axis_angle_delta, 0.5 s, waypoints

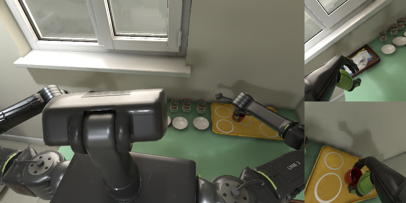R 563 -385 78, 0 -10 -100, 91 -42 4, 50, tips 15 14 124, 24 79 125, 6 80 125, -10 43 56, -22 42 51. L 409 317 180, 2 -12 -99, -100 5 -2, 21, tips 15 -29 124, 23 -65 126, 7 -65 125, -10 -40 66, -21 -39 60. Base. Camera -108 -97 819, 68 16 -71, 17 -98 -5

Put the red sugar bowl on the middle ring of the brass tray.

right position: 2.4 -5.1 -1.7; rotation: -0.09 -0.03 -1.00 3.2; gripper: 3.6; thumb: 0.1 1.4 -0.2; index: -0.1 -0.8 -0.1; middle: 0.0 -0.7 -0.1; ring: 0.0 0.0 0.0; little: 0.1 0.0 0.1
left position: -0.1 0.1 0.0; rotation: 0.91 -0.42 -0.03 0.1; gripper: 2.1; thumb: 0.0 0.1 0.0; index: 0.0 -0.1 0.0; middle: 0.0 0.0 0.0; ring: 0.0 -0.1 -0.1; little: 0.0 0.0 0.0
base: 0.0 0.1 0.0
